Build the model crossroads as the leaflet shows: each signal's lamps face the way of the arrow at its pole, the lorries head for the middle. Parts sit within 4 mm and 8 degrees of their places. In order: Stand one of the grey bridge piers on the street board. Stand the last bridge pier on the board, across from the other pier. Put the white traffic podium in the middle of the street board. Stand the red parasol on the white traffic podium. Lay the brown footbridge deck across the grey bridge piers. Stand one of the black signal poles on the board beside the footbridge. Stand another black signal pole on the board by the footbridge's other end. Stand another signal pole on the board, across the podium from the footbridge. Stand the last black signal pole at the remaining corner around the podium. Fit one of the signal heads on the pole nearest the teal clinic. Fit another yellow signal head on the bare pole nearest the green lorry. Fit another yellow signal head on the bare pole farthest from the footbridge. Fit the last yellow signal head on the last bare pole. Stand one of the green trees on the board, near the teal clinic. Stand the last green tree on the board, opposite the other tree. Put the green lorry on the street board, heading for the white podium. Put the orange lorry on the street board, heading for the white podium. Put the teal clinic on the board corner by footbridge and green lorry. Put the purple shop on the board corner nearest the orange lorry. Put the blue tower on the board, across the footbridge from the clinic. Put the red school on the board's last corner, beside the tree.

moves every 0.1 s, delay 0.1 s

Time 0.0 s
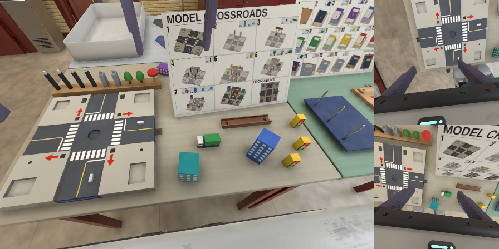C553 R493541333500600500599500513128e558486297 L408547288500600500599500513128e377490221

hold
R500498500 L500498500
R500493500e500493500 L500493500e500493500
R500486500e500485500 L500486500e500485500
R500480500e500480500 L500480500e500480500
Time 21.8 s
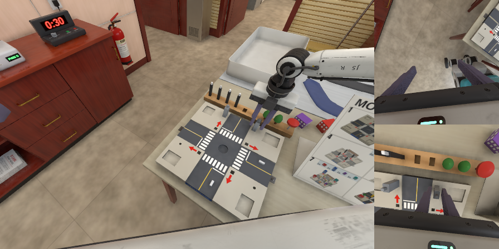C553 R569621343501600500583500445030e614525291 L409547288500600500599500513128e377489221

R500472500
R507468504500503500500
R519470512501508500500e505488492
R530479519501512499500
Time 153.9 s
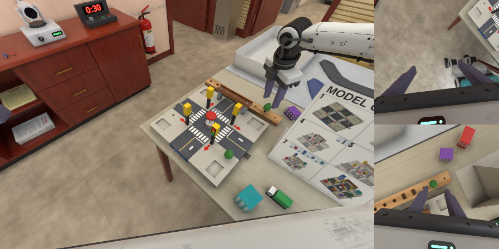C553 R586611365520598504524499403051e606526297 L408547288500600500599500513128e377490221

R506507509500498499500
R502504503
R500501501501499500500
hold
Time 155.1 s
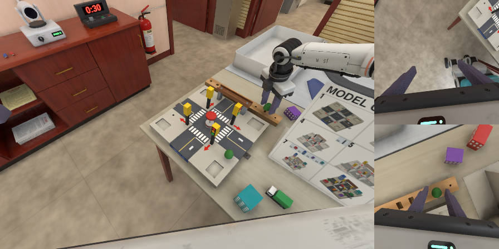C553 R589625368520598506526500404051e603533300 L408547288500600500599500513128e377489221

R500503500500500500460
hold
R500500500500500500462
hold
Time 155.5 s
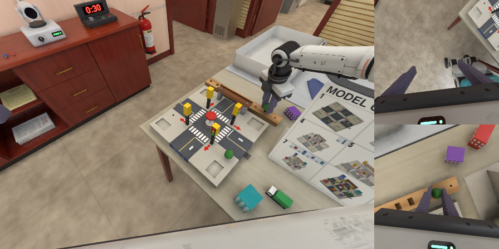C553 R589627369520598506526500404029e603535300 L408547288500600500599500513128e377489221

hold
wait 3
R500493500
R500485500e502489498 Le500500500
R499475500
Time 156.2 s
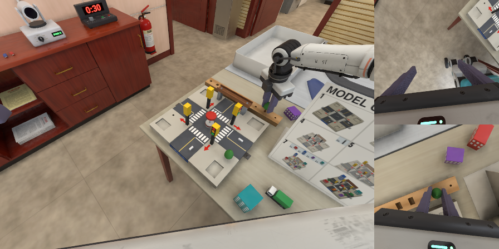C553 R589624368520598506526500404029e603534300 L408547288500600500599500513128e377489221

R497467500
R492459499500498500500
R485454499500495500500
R474458498499492500500
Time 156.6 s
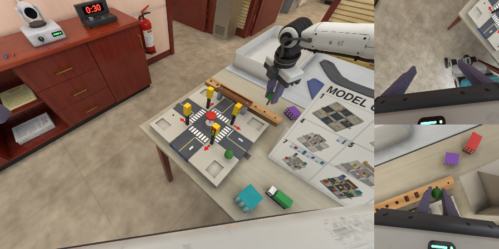C553 R586608368520598507529501404029e605527298 L408547288500600500599500513128e376489221

R464466498499490500500
R456476498500488500500
R452484497500486500500
R450487497500485500500
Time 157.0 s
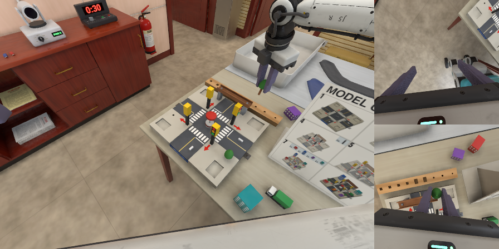C553 R569595367518598510544501410029e601520300 L408547288500600500599500513128e377489221

R449488498499485500500e475490511
R448488498499486500500
R449488497500486500500
R450488497501485501500
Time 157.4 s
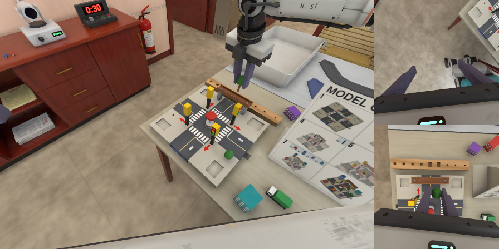C553 R547589366517598513563500423029e590516305 L408547288500600500599500513128e377489221

R450488497500485501500
R449489497500485501500
R449489497500485500500
R449488498500486500500
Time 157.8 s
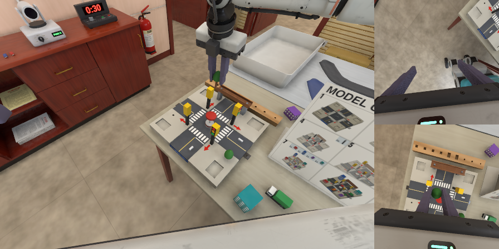C553 R524584365512598517580500440029e578514308 L408547288500600500599500513128e377489221

R449488498500486500500
R449491497500485501500
R451496497501485501500
R456512498501487500500
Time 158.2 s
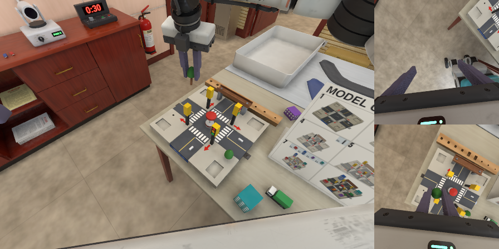C553 R501580363508598518591500459029e561513310 L408547288500600500599500513128e377489221

R464530498500490500500
R474543499500493501500
R484548500501495501500e488521502
R491550499501497501500
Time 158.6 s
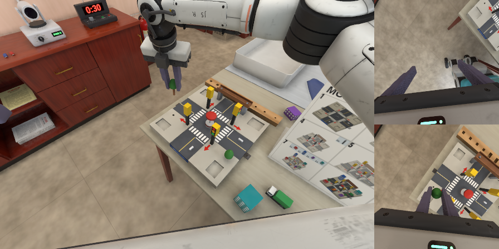C553 R487594363506598519596500472029e548520310 L408547288500600500599500513128e377489221

R495548499
R497542500500499500500
R499533501
R500521500
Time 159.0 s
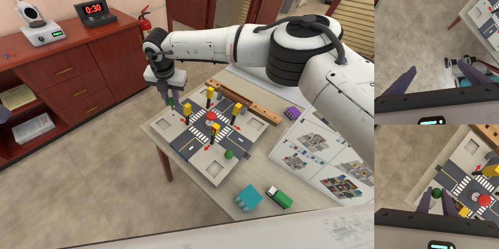C553 R485614362505598520597500475029e544531311 L408547288500600500599500513128e377489221

R500512499
R500506500
hold
hold
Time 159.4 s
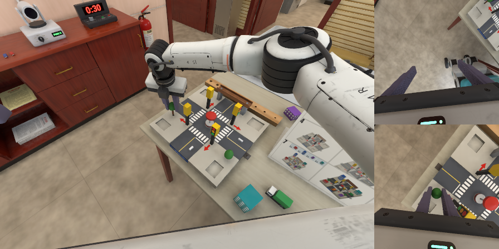C553 R485619363505598520597500475029e543534311 L408547288500600500599500513128e377489221

hold
R500500500
R500502500
R500504499
R500505499
R500505500
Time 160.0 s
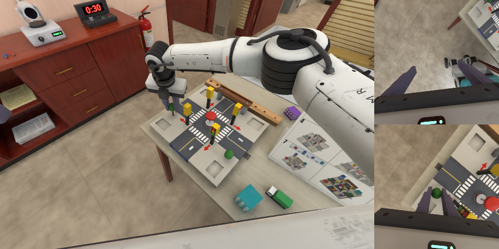C553 R485620362505598520597500475029e543535311 L408547288500600500599500513128e377490221

R500505500
R500505500
R500506499
R500505499500500500500
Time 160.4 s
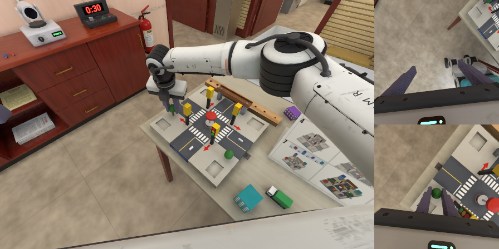C553 R485622362505598520597500475029e543536310 L408547288500600500599500513128e377489221

R500505499
R500506499
R500506499
R500504499
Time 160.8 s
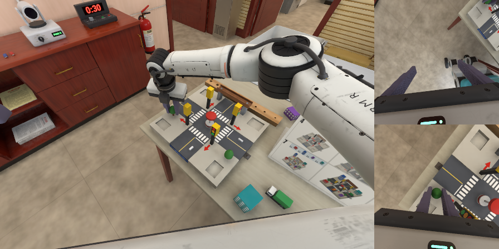C553 R485625362505598521597500475029e543537310 L408547288500600500599500513128e376489221

hold
hold
R500500499499500500516
hold
hold
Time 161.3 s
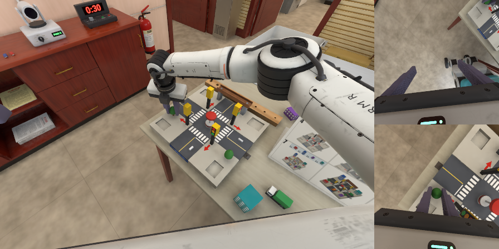C553 R485625362505598520597500475029e542538310 L408547288500600500599500513128e377489221

R500500500500500500500
R500499501
R500493501
R500485500
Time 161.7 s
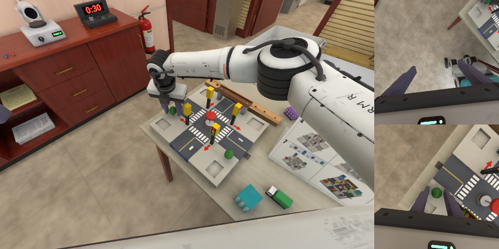C553 R485625362505598520597500475045e542538310 L408547288500600500599500513128e377489221

R500475500
R501467500
R503458499500501500500
R508453497500504499500
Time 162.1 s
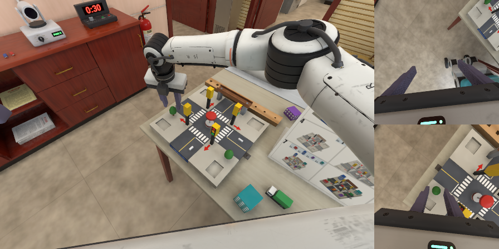C553 R485612362505598520597500474045e544532311 L408547288500600500599500513128e377489221

R519456492500510499500
R530465487501515499500
R539481482501520499500
R545495479501523499500
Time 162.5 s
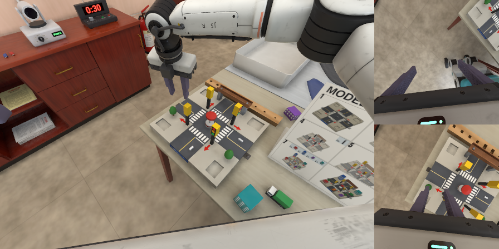C553 R495595358510597521591500458045e553520311 L408547288500600500599500513128e377490221

R547504478501524499500
R547507476500525499500
R545508473500526498500e531493494
R543508470500526498500
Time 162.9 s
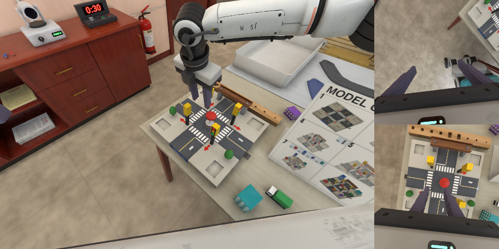C553 R515596348518597518569501428045e570516310 L408547288500600500599500513128e376490221

R541508467500526498500
R539508465500526498500
R537508463500525497500
R535508461500525497500
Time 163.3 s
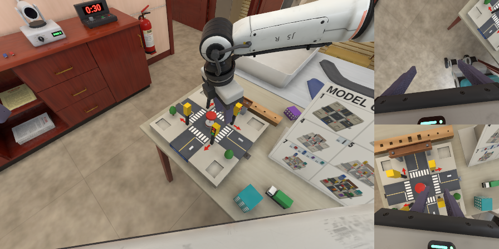C553 R533599333526596511536501407045e584514307 L408547288500600500599500513128e376489221

R533507459500526498500
R532507458499526498500e523500489
R531508458498525497500
R530507458499525498500
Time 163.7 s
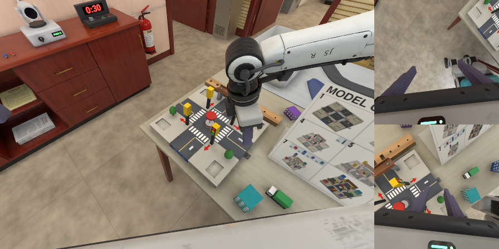C553 R547602315531595500498501400045e595514302 L408547288500600500599500513128e376490221

R529507457499525498500
R529507457498525498500
R530507458498525498500
R529509459499525497500e532508474
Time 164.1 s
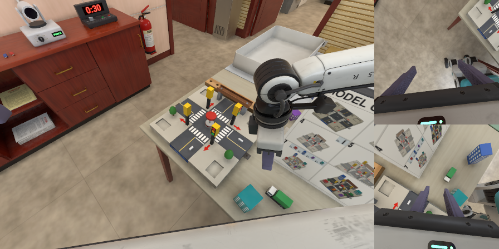C553 R561605296530594487461500408045e608517294 L408548288500600500599500513128e376490221

R527515461498524498500e529511472
R524521464498521498500e528520472
R518526473499515499500e521526477
R511528484499509499500e511524488
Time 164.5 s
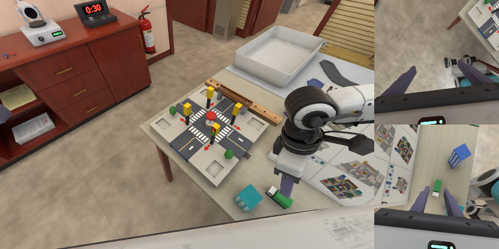C553 R572613280526593475432500427045e622523281 L408547288500600500599500513128e376490221

R505524493499505499500e505518496
R502517498
R500509500
hold
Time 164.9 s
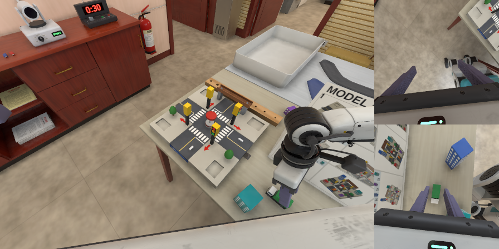C553 R574622277526593472427500431045e625531278 L408547288500600500599500513128e377489221

R500500500
hold
R500501500
R500505500
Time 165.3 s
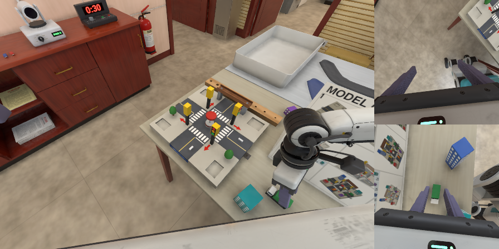C553 R574622277526593473427500431045e625532278 L408547288500600500599500513128e377489221

R501510500
R502514500
R501516499
R500513499501500500500
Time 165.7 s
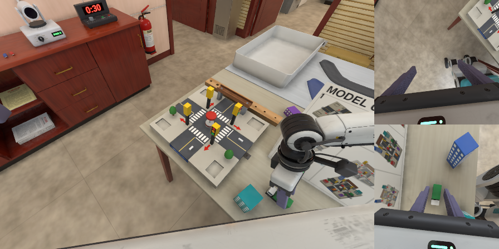C553 R575627277526593473428500431045e624533279 L408547288500600500599500513128e377489221

R500508500501500500460
R500504500500500500460
R500502500500500500460
hold
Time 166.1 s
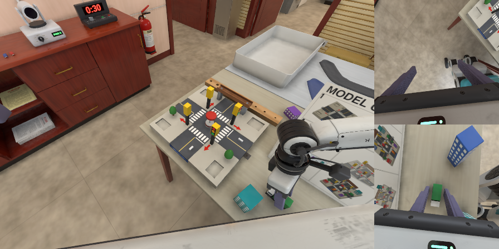C553 R575631276526593473427500431045e623535281 L408547288500600500599500513128e377489221

R500500500500500500462
hold
hold
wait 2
R499494501
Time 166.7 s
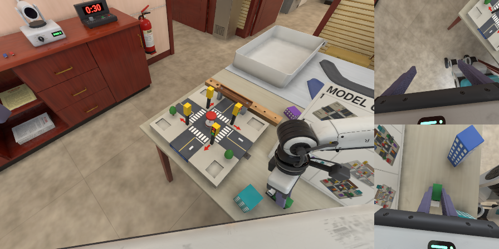C553 R575631276526593473427500431025e623535281 L408547288500600500599500513128e377489221

R498488504
R495487513
R491488524
R486489534500499500500
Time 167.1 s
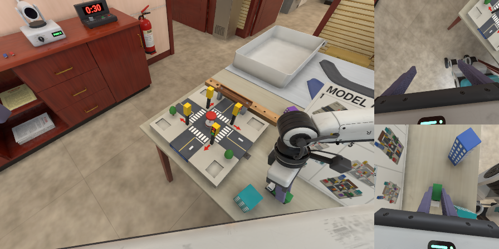C553 R573626281526593473427500431025e623533281 L408547288500600500599500513128e377489221

R484490541
R483491544500499500500
R482492544
R482493543
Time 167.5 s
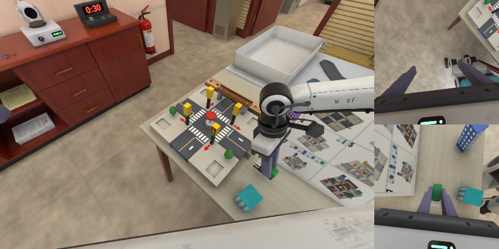C553 R566622299526593473428500430025e615531291 L408547288500600500599500513128e377489221

R483493543501499500500
R483493543
R484495542
R486499535501499500500
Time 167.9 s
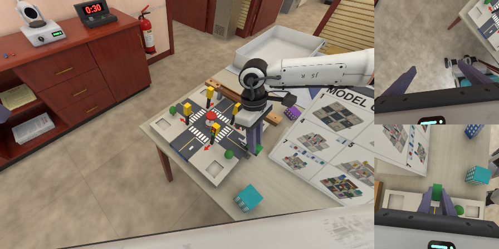C553 R558619318526593473429500430025e603531300 L408547288500600500599500513128e377489221

R489502526
R494506515
R498508506
hold
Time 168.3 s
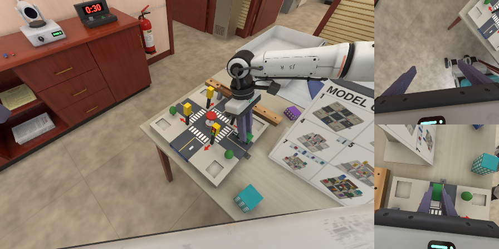C553 R554620328527593474429500429025e594532305 L408547288500600500599500513128e377489221

hold
hold
R501501500
R501502499499499501500
R501504499
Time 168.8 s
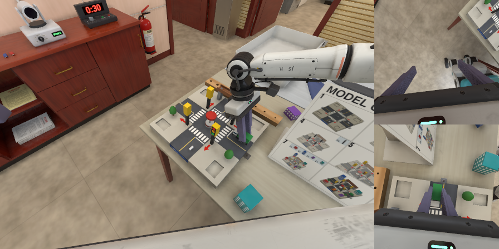C553 R554621328527593474429500429025e594533305 L408547288500600500599500513128e377489221

R501505500
R500505500
R500505500e497499502
R500506500
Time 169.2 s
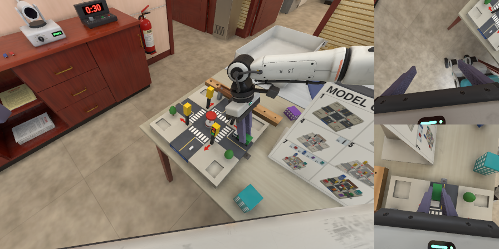C553 R554623327526593473430499428025e594534305 L408547288500600500599500513128e377489221

R500505500
R500504500
hold
hold
